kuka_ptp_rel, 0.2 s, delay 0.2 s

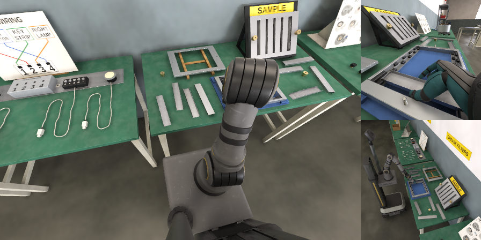R joints 8 19 -22 134 23 -25 53, 453 -248 25, 70 1 -71, 1 -100 -1, 23, tips 13 15 104, 12 63 105, 5 38 52. Torso joints 466. Base. Camera 5 144 601, 49 -11 -86, -22 -98 0

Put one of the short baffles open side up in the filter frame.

PTP_REL {A1 -2.68, A2 -3.89, A3 -2.53, A4 0.10, A5 4.55, A6 3.09, A7 -5.61}
GRIP(26.9)
